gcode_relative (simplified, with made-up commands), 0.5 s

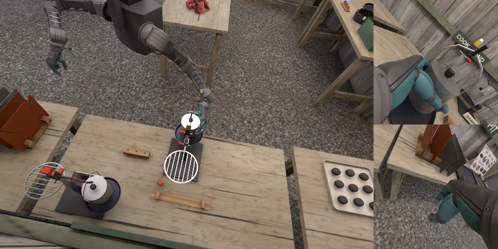R 463 -217 166, -12 -11 -99, 99 5 -12, 19, tips 15 23 124, 15 70 126, 6 43 74, -10 40 66. L 226 669 193, 95 -23 -19, -24 -97 -1, 96, tips 15 13 122, 21 -105 124, 4 -96 127, -13 -97 122. Base. Camera 686 970 1063, -44 -31 -84, -66 75 7

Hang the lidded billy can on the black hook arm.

T1 G91 G1 X0.0 Y0.0 Z0.0 A0.0 B0.0 C0.0 S18.9
T2 G91 G1 X0.0 Y0.0 Z0.0 A0.0 B0.0 C0.0 S95.5
T2 M100 (thumb) -0.5 18.1 -9.4
T2 M100 (index) -0.1 -18.1 -10.0
T2 M100 (middle) 0.0 -21.8 -6.1
T2 M100 (ring) -0.1 -19.0 -5.6
